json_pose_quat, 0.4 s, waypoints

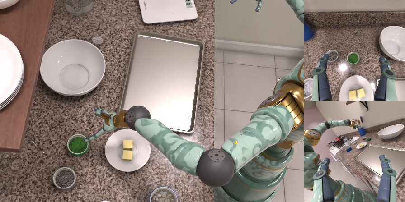R 383 -101 260, -18 98 -9, 91 13 -39, 83, tips 0 -50 96, 0 49 97. L 361 540 214, 59 45 -67, 61 -80 0, 83, tips 0 50 96, 0 -49 97. Camera -59 804 1337, 30 -35 -89, -64 -76 9
{"right": {"position": [0.383, -0.101, 0.260], "rotation": [0.593, -0.577, -0.463, -0.318], "gripper": 0.083, "thumb": [0.000, -0.050, 0.096], "index": [0.000, 0.049, 0.097]}, "left": {"position": [0.361, 0.540, 0.214], "rotation": [0.130, -0.865, -0.292, -0.386], "gripper": 0.083, "thumb": [0.000, 0.050, 0.096], "index": [0.000, -0.049, 0.097]}}

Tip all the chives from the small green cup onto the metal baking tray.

{"right": {"position": [0.383, -0.100, 0.185], "rotation": [0.593, -0.576, -0.464, -0.318]}, "left": {"position": [0.362, 0.541, 0.139]}}
